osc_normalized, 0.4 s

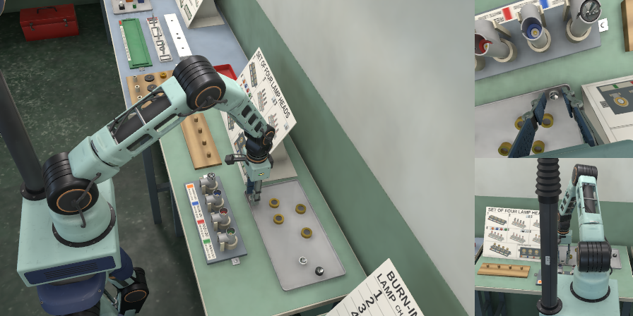R 521 160 35, -1 0 -100, -5 100 0, 40. Base. Camera 203 -697 1182, 20 65 -73, 97 -25 4

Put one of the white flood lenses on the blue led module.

[0.002, -0.005, -0.009, 0.000, 0.000, 0.000, 0.82, 0.000, 0.000, 0.000]
